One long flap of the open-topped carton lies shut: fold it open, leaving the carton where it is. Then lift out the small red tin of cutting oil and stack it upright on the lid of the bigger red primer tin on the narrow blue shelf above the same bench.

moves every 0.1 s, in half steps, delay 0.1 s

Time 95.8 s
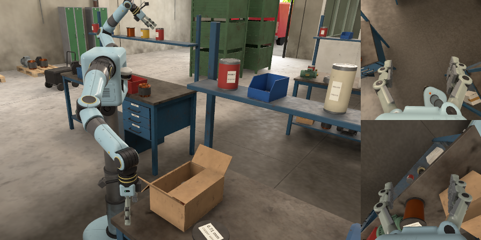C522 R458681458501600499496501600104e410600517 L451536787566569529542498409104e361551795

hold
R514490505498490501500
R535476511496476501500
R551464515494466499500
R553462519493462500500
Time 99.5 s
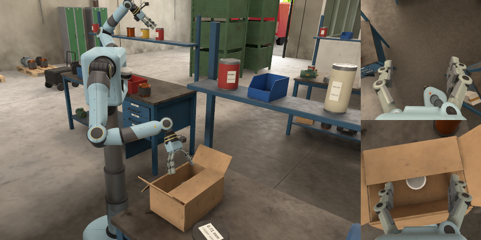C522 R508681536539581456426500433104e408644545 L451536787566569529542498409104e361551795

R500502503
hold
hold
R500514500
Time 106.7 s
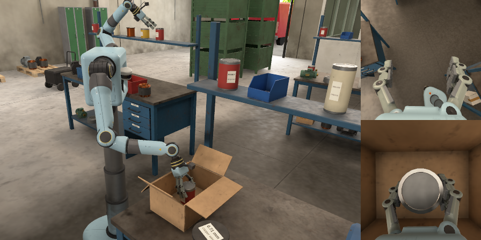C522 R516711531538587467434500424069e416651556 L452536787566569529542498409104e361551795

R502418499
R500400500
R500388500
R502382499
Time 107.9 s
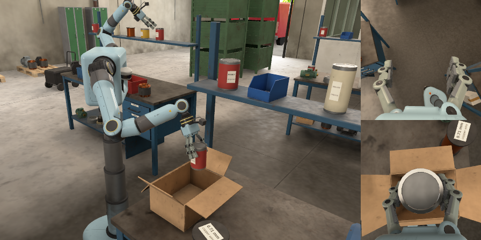C522 R530649522537585462428500431069e435631541 L451536787566569529542498409104e361551795

R559402470499512498500
R558400478502512499500
R557396486502508499500
R554394496502506499500
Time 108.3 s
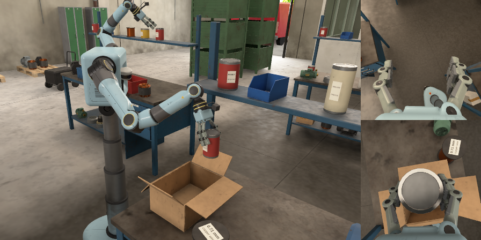C522 R542630517533586461423501437069e455622549 L452536787566569529542498409104e361551795

R549390507503504500500
R545390514504500502500
R538388519503498500500
R534386523503496500500
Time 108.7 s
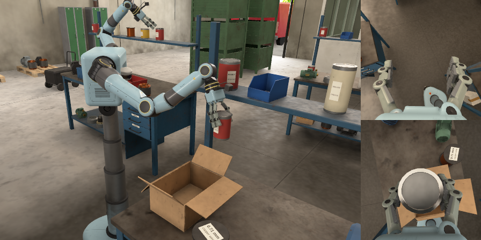C522 R551608519531588463422502437069e472605557 L452536787566569529542498409104e361551795

R527384527501494502500
R521384529500494500500
R515386531500492500500
R508384531500492500500
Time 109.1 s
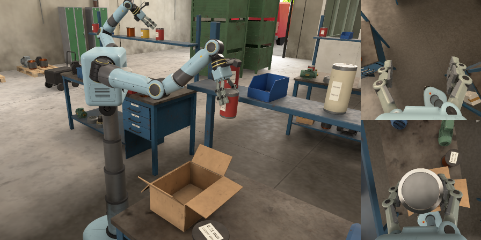C522 R556585524532588466425501434069e480585565 L452536787566569529542498409104e361551795

R502384530499492498500
R497384530498492497500
R491384529495492496500
R487384527495492496500
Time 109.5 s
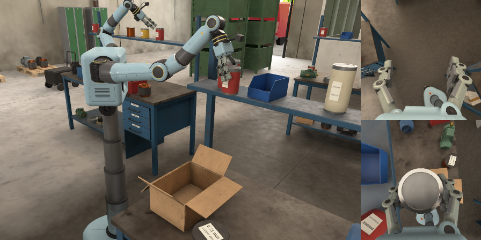C522 R556562530534588466429501430069e482565571 L452536787566569529542498409104e361551795

R482386526495494496500
R476390522494494495500
R476404518495494494500
R478424514496496495500
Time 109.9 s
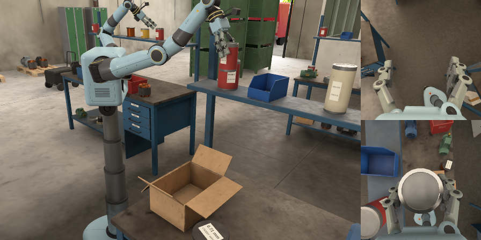C522 R552540535539585465432500427069e478548576 L451536787566569529542498409104e361551795

R486456508
hold
hold
hold
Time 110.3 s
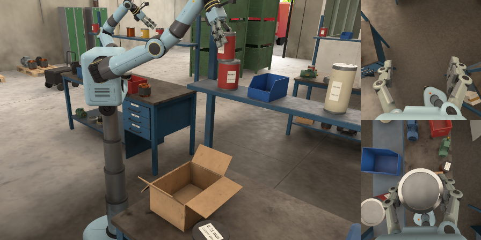C522 R550535536540585464433500426069e477544577 L451536787566569529542498409104e361551795

R511498529500496500500
R520500562501492502500
R528500591501490502500
R533502600501488502500
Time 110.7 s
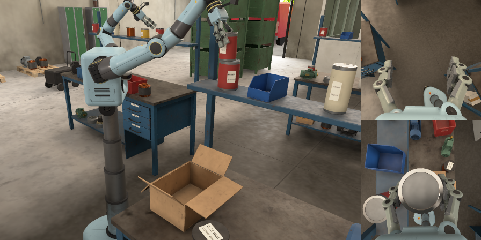C522 R554535546541585467436500423069e478544582 L451536787566569529542498409104e361551795

R531504601501488502500
R526504597501488502500
R520502589501488502500
R515502583501488502500
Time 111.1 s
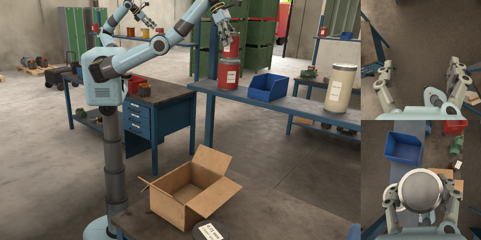C522 R561537566542586470443499418069e479542592 L452536787566569529542498409104e361551795

R509500575503490500500
R509502567503492500500
R510506555500494500500
R509508540500494500500
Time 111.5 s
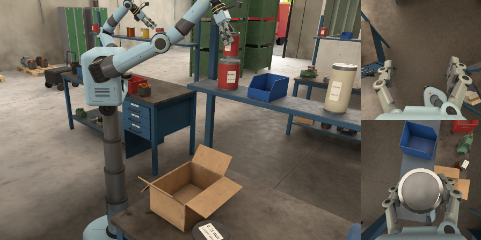C522 R563538580543586474448500415069e480542598 L451536787566569529542498409104e361551795

R508510529
R505512521
R501514514500498500500
R499512506
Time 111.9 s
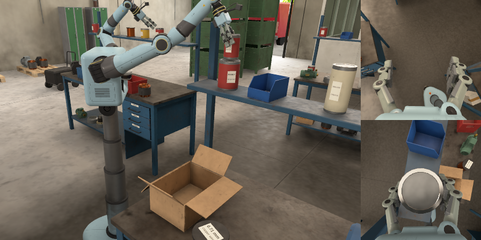C522 R565541585543586475450500414069e481545601 L451536787566569529542498409104e361551795

hold
R496500498
hold
hold
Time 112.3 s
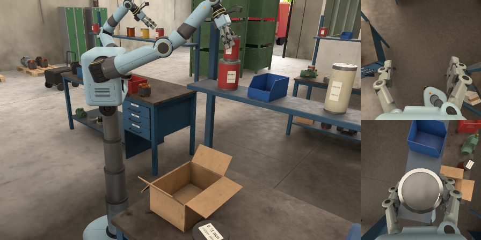C522 R565542585543586475450500413069e482547601 L451536787566569529542498409104e361551795

hold
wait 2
R497494500
hold
hold
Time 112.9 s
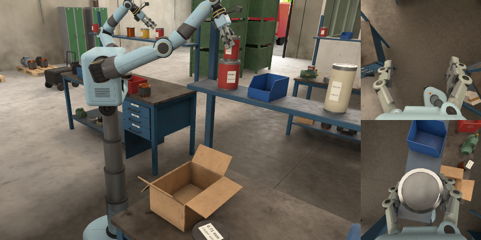C522 R565542585543586475450500413069e482547600 L452536787566569529542498409104e361551795

hold
R498500501
R498502501
R497502500
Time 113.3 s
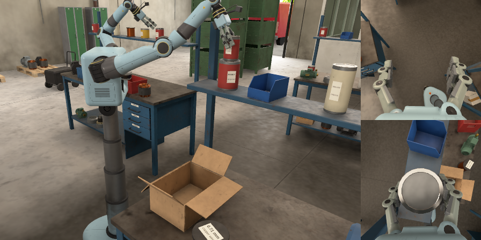C522 R565542585543586475450500413069e482547601 L451536787566569529542498409104e361551795

hold
hold
hold
R500502500500500500530
hold
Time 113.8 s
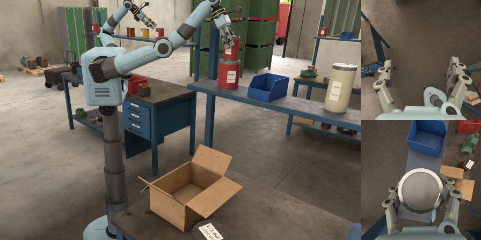C522 R565542585543586475450500413070e482548600 L451536787566569529542498409104e361551795

hold
hold
hold
hold
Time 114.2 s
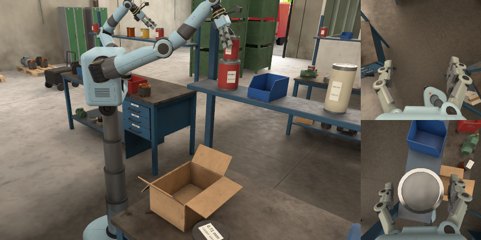C522 R565543585543586475450500413104e482548600 L451536787566569529542498409104e361551795

R492484503
R483458507498500497500
R475432513495500494500
R468418518496500491500
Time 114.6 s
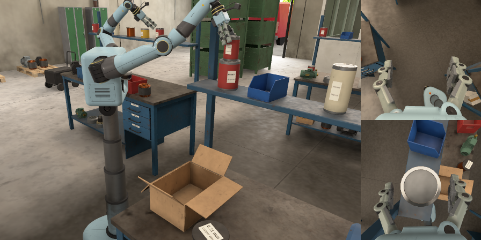C522 R562535586545585474450500413104e480543602 L452536787566569529542498409104e361551795

R468418518496500491500
R473430514495500494500
R481454508496500495500
R492478503
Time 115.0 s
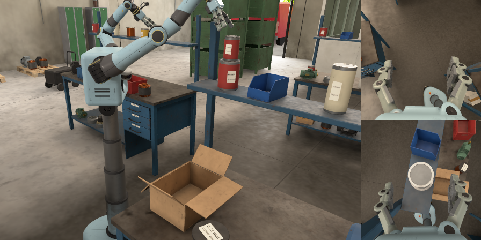C522 R557521590550582471450500414104e475533604 L451536787566569529542498409104e361551795

hold
hold
hold
hold
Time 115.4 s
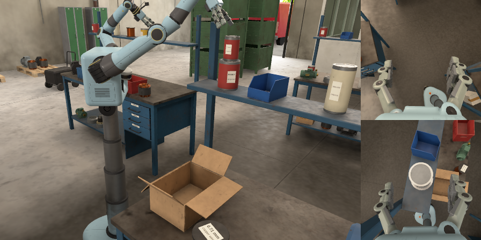C522 R557521590550582471450500413104e474532604 L452536787566569529542498409104e361551795

hold
hold
hold
hold
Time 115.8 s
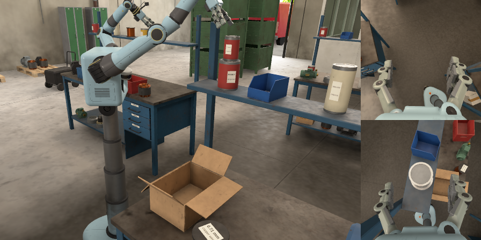C522 R557521590550582471450500413104e474532604 L451536787566569529542498409104e361551795

hold
hold
hold
hold
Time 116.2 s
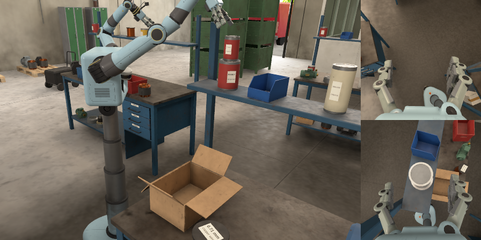C522 R557521590550582471450500413104e474532604 L451536787566569529542498409104e361551795

hold
hold
hold
hold
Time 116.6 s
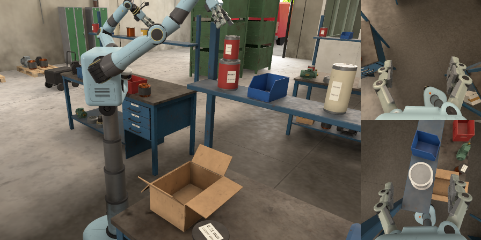C522 R557521590550582471450500413104e474532604 L451536787566569529542498409104e361551795

done
